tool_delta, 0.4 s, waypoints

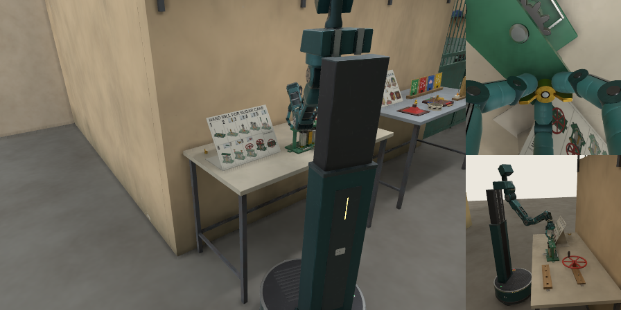R 356 637 1805, -1 100 -1, -53 -2 -85, 18, tips 0 -16 151, 16 9 152, -16 9 152. Base. Camera 797, -1 41 91, 100 3 0

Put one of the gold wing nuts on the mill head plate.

R494499496501500500543t500479501i523513500m485509501 B500500500
